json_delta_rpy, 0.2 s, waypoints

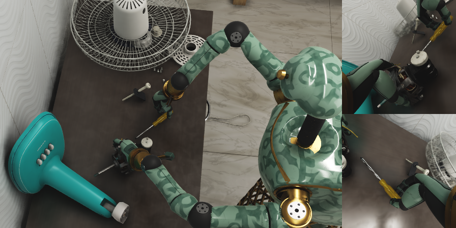R 430 -203 36, -24 26 -94, 75 -56 -35, 12, tips 13 25 104, 17 51 105, 3 49 105. L 531 -36 48, 15 -10 -98, -68 71 -18, 71, tips 3 0 103, 19 -84 106, 4 -81 105. Camera 373 714 1615, 2 -50 -86, -100 -9 3

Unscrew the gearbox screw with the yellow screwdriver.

{"right": {"position": {"x": -3.0, "y": 0.1, "z": 4.6}, "rotation": {"roll": 6.2, "pitch": 6.5, "yaw": -0.6}, "grip": 0.00, "thumb": {"thumb_x": 0.8, "thumb_y": 11.5, "thumb_z": -3.5}, "index": {"index_x": 0.3, "index_y": -7.2, "index_z": -2.5}, "middle": {"middle_x": 0.2, "middle_y": -4.1, "middle_z": -1.5}}, "left": {"position": {"x": -0.6, "y": -0.1, "z": -6.0}, "rotation": {"roll": -0.2, "pitch": -0.2, "yaw": -0.2}, "grip": 0.69, "thumb": {"thumb_x": 11.2, "thumb_y": -47.8, "thumb_z": -9.9}, "index": {"index_x": -1.8, "index_y": 30.8, "index_z": 1.8}, "middle": {"middle_x": -0.3, "middle_y": 17.3, "middle_z": -1.5}}}
